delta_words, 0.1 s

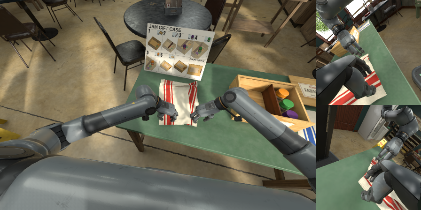R 230 621 292, 1 100 0, -100 1 -2, 36, tips 17 20 124, 26 73 125, 6 73 124, -13 40 67. L 48 620 299, 0 100 0, -100 0 -1, 36, tips 17 -21 124, 26 -74 125, 6 -73 124, -13 -40 66. Base. Head 8 58. Camera 666, 0 85 53, 100 0 0

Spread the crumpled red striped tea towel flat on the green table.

R right 1 down 1 tipaway 0 close 1t500500500i500500500m500501500r500500500 L down 2 away 1 tipaway 0 close 1t500501500i500500500m500499500r500500500 E500500
